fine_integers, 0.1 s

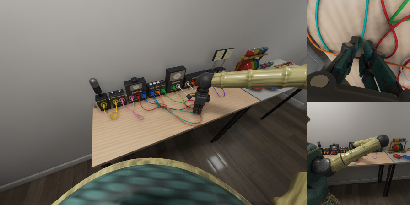R 603 -252 877, -3 -10 -99, 97 -24 0, 14. Base. Head 5 46. Camera 130 6 1415, 70 6 -72, 8 -100 0
60299,-25209,87746,24225,18995,-1276,1403,0,0,0,791,7985

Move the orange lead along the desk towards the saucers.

60228,-25370,86508,24233,18990,-1260,1400,4,1,2,794,7979
